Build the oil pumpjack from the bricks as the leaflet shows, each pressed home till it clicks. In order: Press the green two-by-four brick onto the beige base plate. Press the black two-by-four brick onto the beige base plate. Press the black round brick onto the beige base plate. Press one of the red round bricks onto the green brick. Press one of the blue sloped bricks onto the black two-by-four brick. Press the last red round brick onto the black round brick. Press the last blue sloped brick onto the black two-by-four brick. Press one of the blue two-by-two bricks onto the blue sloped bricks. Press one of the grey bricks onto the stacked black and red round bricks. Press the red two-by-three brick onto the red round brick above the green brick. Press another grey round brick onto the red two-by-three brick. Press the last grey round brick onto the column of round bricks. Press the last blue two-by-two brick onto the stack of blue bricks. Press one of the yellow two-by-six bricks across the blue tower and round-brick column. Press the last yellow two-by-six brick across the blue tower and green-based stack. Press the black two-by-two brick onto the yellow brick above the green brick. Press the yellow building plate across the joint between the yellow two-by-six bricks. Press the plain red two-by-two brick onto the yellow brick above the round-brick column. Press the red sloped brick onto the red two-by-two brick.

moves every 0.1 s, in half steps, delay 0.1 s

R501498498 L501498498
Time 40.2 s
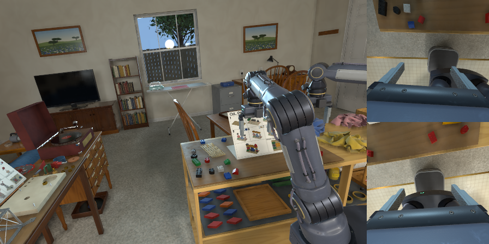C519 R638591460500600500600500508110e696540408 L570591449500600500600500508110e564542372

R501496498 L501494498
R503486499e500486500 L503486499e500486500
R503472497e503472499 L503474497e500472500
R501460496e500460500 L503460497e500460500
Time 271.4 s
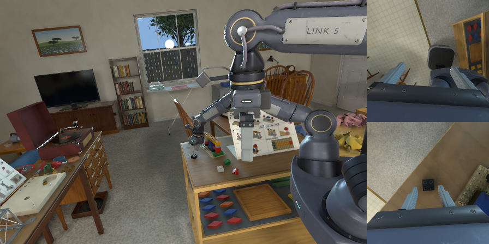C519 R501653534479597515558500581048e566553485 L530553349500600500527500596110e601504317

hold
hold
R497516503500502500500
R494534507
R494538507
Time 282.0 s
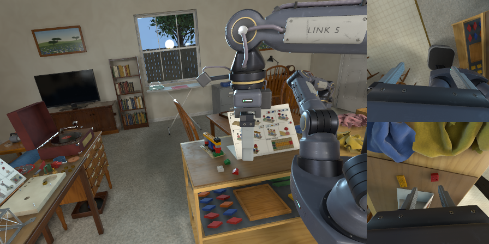C519 R701629553477597489543500410048e651551519 L530552350500600500527500596110e601504318

hold
hold
hold
hold
R499498498
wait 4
Re511486490
Re522472481
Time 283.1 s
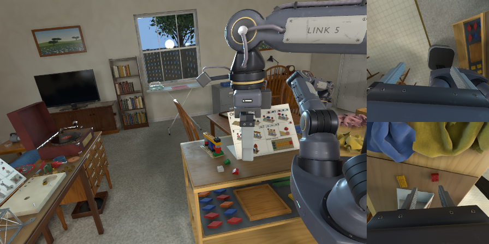C519 R701629553477597489543500410048e651551520 L530552350500600500527500596110e601504318

Re526470478
Re526474480
Re526478480
Re528478479
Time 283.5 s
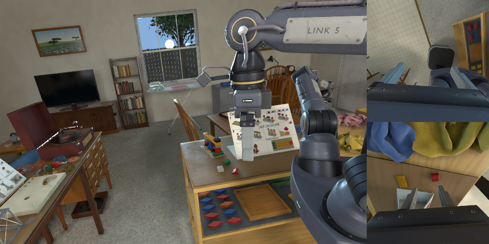C519 R701629553477597489543500410048e656546516 L530552350500600500527500596110e601504318

Re528480479
Re528482479
Re526486480
Re524488481
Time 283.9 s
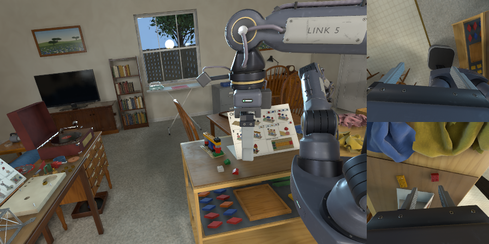C519 R701629553477597489543500410048e662541511 L530552350500600500527500596110e601504318

R499498498
hold
hold
R487498501
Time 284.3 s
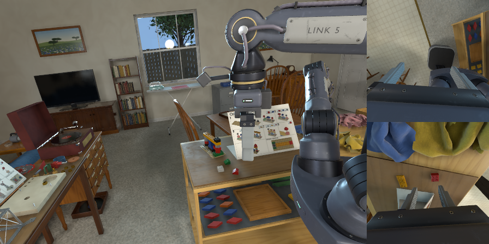C519 R701629553477597489543500410048e665540509 L530552350500600500527500596110e601504318

R474504506
R459522522
R450544543
R450560563500502500500
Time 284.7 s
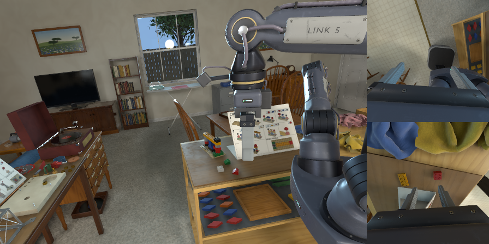C519 R696631555477597489543500410048e662540510 L530552349500600500527500596110e601504318

R458564574
R459562570500502500500
R454558558500502500500
R451550537
